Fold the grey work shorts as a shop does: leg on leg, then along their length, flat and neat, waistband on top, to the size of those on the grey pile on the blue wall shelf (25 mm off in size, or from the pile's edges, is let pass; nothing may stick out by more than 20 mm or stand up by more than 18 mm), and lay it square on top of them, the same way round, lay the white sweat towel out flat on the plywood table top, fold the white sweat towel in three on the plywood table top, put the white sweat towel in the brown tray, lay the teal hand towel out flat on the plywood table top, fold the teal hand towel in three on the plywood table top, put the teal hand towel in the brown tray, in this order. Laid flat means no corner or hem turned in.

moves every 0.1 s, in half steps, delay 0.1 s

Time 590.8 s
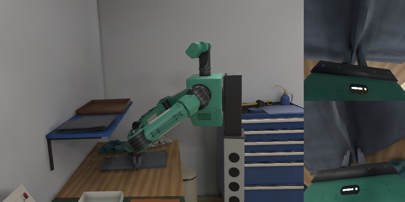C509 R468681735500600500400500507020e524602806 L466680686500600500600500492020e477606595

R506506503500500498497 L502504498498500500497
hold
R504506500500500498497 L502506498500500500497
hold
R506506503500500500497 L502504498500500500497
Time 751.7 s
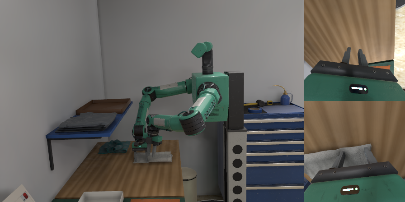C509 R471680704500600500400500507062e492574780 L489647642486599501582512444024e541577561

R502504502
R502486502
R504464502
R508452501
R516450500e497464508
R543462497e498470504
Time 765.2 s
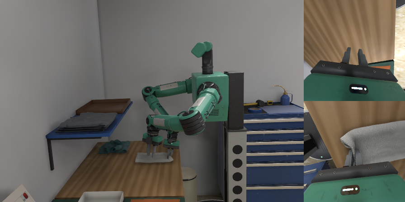C509 R520680711484599502402483507008e491573777 L489647642486599501582512444024e541576561

R483416510501500510500e497432510
R477410509501500510500e500426514
R471412510501500512500e502422516
R462414512500500514500
R456416515502500514500
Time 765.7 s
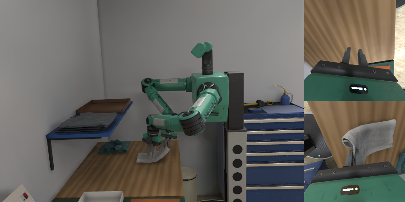C509 R514660713476597502403476507008e491556781 L489647642486599501582512444024e541577561

R454418516502500514500
R454420516500500514500
R455420519500500514500
R457418521501500512500e524430533
R459416525503500512500
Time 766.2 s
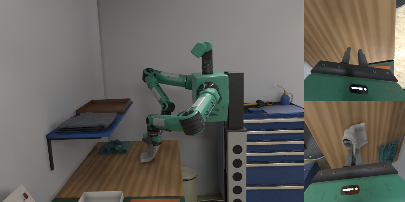C509 R502638717465594502407465507008e494537789 L489647642486599501582512444024e541576561

R463418526502500514500
R462418530500500514500
R462418532500500514500
R464420534500500514500e539444547
R466422534500500514500
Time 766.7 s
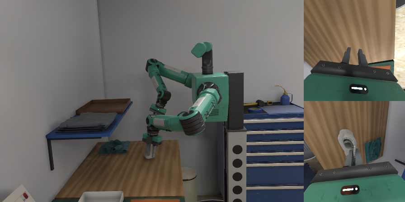C509 R491616723455589503411455506008e502521801 L489647642486599501582512444024e541577561

R472434529501500510500
R481454524501502508500
R490474515
R497490506
hold
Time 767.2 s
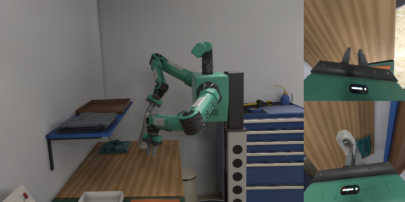C509 R484602730448585504415448507007e510512810 L489647642486599501582512444024e541576561

hold
hold
hold
hold
hold
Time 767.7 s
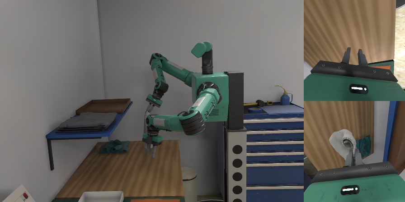C509 R484602730448585504415447507007e510512810 L489647642486599501582512444024e541576561

hold
hold
hold
hold
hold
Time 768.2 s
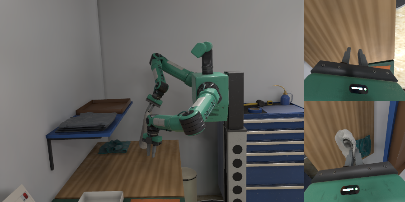C509 R484602730448585504415447507007e510512810 L489647642486599501582512444024e541576561

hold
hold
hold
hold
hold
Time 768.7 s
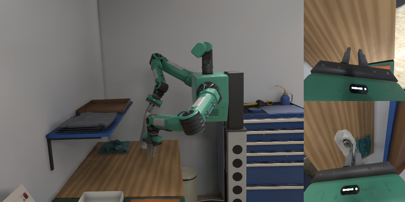C509 R484602730448585504415447507007e510512810 L489647642486599501582512444024e541576561

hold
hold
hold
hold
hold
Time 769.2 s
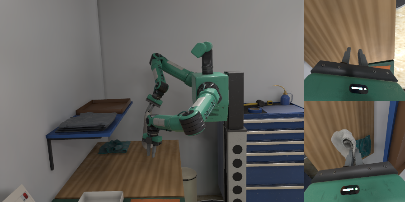C509 R484602730448585504415447507007e510512810 L489647642486599501582512444024e541576561

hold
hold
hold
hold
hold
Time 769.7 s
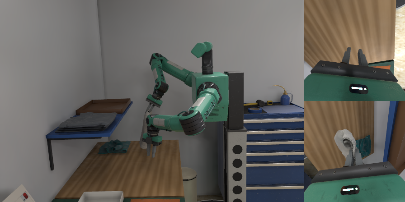C509 R484602730448585504415447507007e510512810 L489647642486599501582512444024e541576561

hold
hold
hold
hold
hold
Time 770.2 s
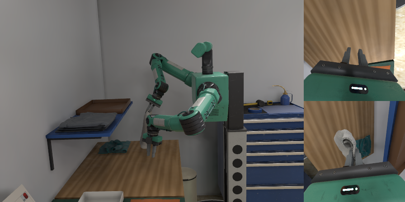C509 R484602730448585504415447507007e510512810 L489647642486599501582512444024e541576561

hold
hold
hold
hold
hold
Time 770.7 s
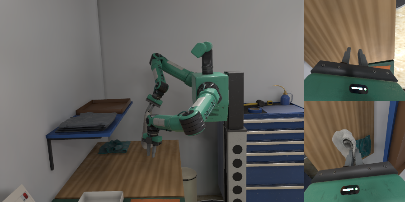C509 R484602730448585504415447507007e510512810 L489647642486599501582512444024e541576561

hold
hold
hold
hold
R502490502e500492498 L502490502e496488501
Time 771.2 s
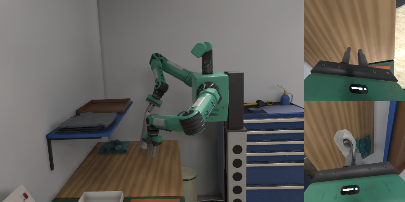C509 R484602730448585504415447507007e510512810 L489647642486599501582512444024e541576561

R502478502e500478498 L502478502e496476501
R504464502e498466498 L502464500e496464501
R504454502e498460500 L504454500e498458502
R504444502e502452502 L504444502e498454502
R502442502e504452502 L502442502e498454502
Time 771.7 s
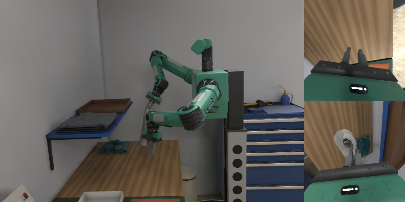C509 R484595730448585504415447507007e510505810 L489640642486599501582512444024e541569561

R502448502e502456500 L502448502e498456502
R502454502e498460500 L502454502e498458502
R502456502e496458498 L502456502e496458501
R502454500e498456498 L502454500e496454501
R504454500e498458498 L504454500e498456502
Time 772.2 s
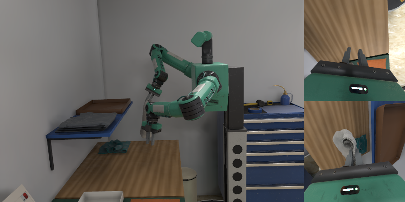C509 R484582730448585504415447507007e511492810 L489627642486599501582512444024e541557561

R504454502e498458500 L504454502e498458502
R504456502e498458500 L502454502e496458501
R502456502e498458500 L502456502e496458501
R502456502e498458500 L502454502e496458501
R502458502e496460498 L502458502e496458501
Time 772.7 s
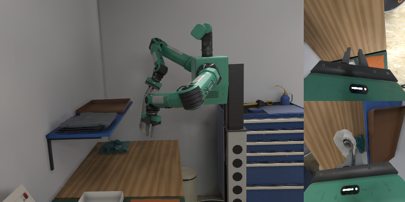C509 R484571730448585504415447507007e511481810 L489615642486599501582512444024e541546561

R504470502e493468495 L502470502e496464503
R504484502 L504486500e498480502
hold
L502496502
hold
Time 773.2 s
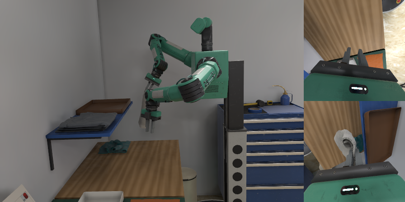C509 R484565730448585504415448507007e510474810 L489610642486599501582512444024e541538561

hold
hold
B501500504
B504501517
L502498500 B507503534
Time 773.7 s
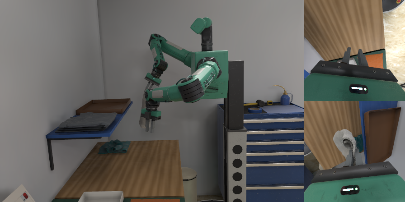C509 R484564729448585504415447506007e510474809 L489609642486599501582512444024e541538561

B511504550
B513505561
B515506568
B514506566
R506496503502498502500 B513505561
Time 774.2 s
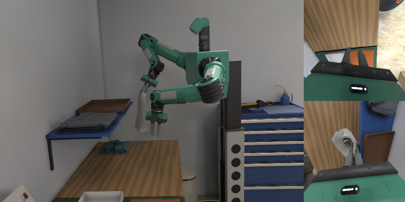C509 R477565705448585494415447491007e488474789 L498609620486599499591512460024e564538550

B510504549
R503498506 B507503534
B503502516
R501498506
hold
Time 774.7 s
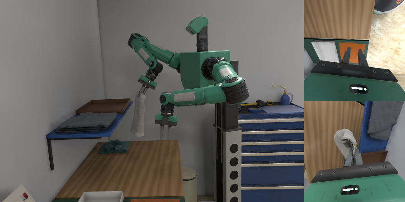C509 R475564684449585487418447477007e473474768 L509609603486599497596512474024e585538544

hold
hold
hold
hold
R501498504
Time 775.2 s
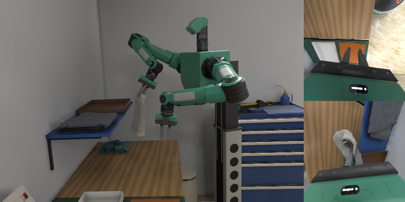C509 R475564684449585487418447477007e473474768 L509609603486599497596512474024e585538544

hold
hold
hold
hold
hold
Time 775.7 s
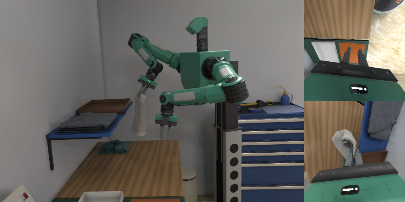C509 R475564685449585486418447477007e473474768 L509609603486599497596512474024e585538544

hold
hold
hold
hold
hold
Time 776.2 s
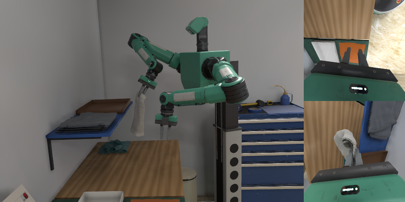C509 R475564684449585487418447477007e473474768 L509609603486599497596512474024e585538544

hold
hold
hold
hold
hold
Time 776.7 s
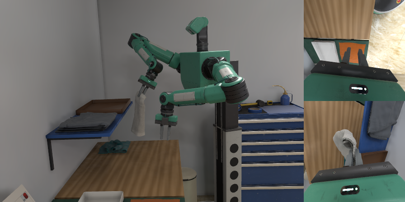C509 R475564684449585487418447477007e473474768 L509609603486599497596512474024e585538544

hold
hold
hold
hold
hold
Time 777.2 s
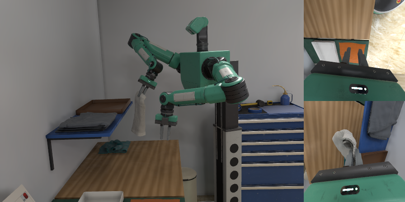C509 R475564684449585487418447477007e473474768 L509609603486599497596512474024e585538544

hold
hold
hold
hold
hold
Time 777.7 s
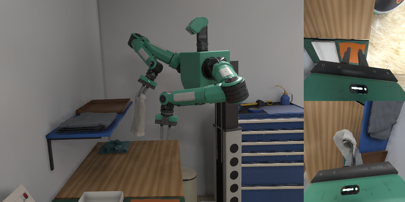C509 R475564684449585487418447477007e473474768 L509609603486599497596512474024e585538544

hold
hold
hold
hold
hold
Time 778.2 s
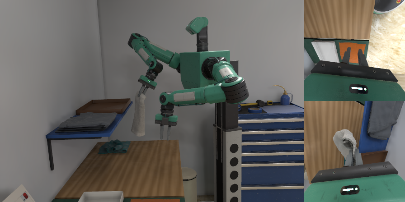C509 R475564684449585487418447477007e473474768 L509609603486599497596512474024e585538544

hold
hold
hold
R506478513500508500500
R509458525500518500500
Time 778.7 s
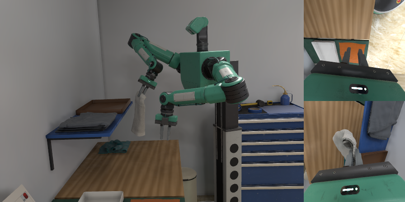C509 R475564684449585487418447477007e473474768 L509609603486599497596512474024e585538544

R510438537500526498500
R509430543500532498500
R506426547500536498500e532458534
R502430551500536498500e532462534
R498432552500538498500e532468538
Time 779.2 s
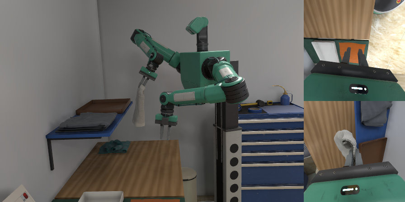C509 R477549693448586499414448498007e479465775 L509609603486599497596512474024e585538544

R496436552500538498500e530474538
R494440552500536500500
R491440553500536500500
R487444555498536502500
R483444558496536503500
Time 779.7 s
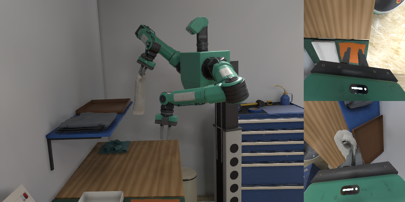C509 R475534705451586513417449523007e487458786 L509609603486599497596512474024e585538544

R477446560494536503500
R472444561493536505500e528494548
R468448561495536505500e527494546
R466452562495536505500e523500543
R462460562493536505500e517506540 L502498502
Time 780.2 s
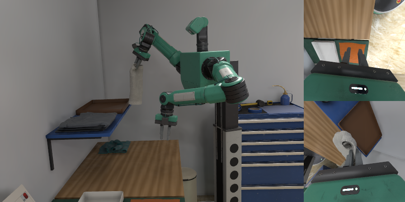C509 R468519721456586525432450553007e495456799 L509609603486599497596512474024e585538544

R460468564493536505500e513510538
R458478563495534505500e508514535
R458488563495530505500e506516533
R454494563496528503500e504520533
R450496564496526503500e502522531
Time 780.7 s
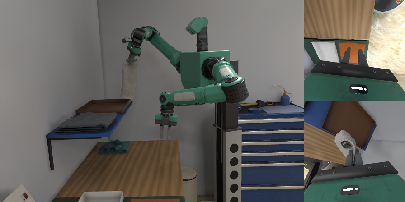C509 R457512737462586534453451573007e498459810 L509609603486599497596512474024e585538544

R446498564496524503500e501524528
R442498563497522506500e499522524
R436500563498524504500e496522520
R434498562496524503500e492520513
R432498560495524505500e493518511
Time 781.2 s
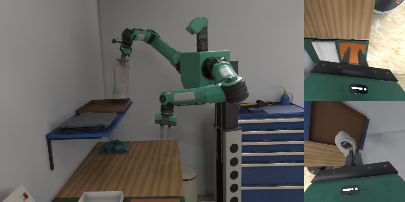C509 R442512754468587538472453583007e499465818 L509609603486599497596512474024e585538544

R432498560495524505500e489516505
R430498558496524503500e486514498
R431498556498522504500
R431500552498518504500
R432500548498514504500
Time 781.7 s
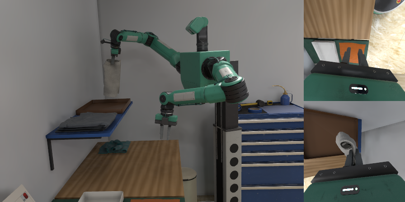C509 R423512770475587541492456589007e497469819 L509609603486599497596512474024e585538544

R430504548498512504500
R428506546500510502500e475510475
R426510543500510502500e470508468
R427510537498510504500e468512468
R440510531498508504500e469512470
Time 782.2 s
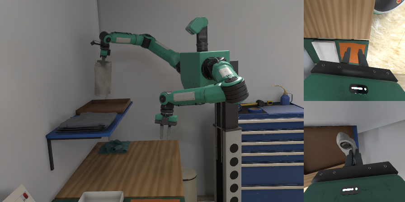C509 R404514782478588543502457590007e491473815 L509609603486599497596512474024e585538544

R457506521500504502500
R478502511500502502500
hold
hold
hold
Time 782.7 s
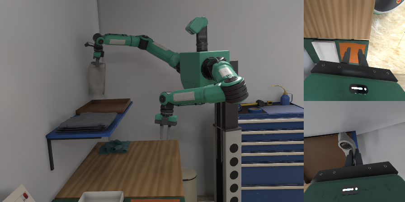C509 R393516788479588543506458590007e486475811 L509609603486599497596512474024e585538544

hold
hold
R502498498
R504498497500502500500
hold
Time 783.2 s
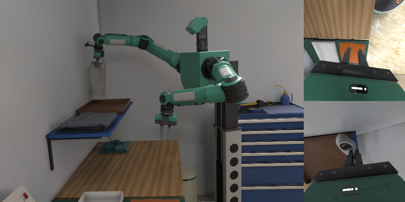C509 R394516787479588542506458590007e486475811 L509609603486599497596512474024e585538544

hold
hold
hold
hold
hold
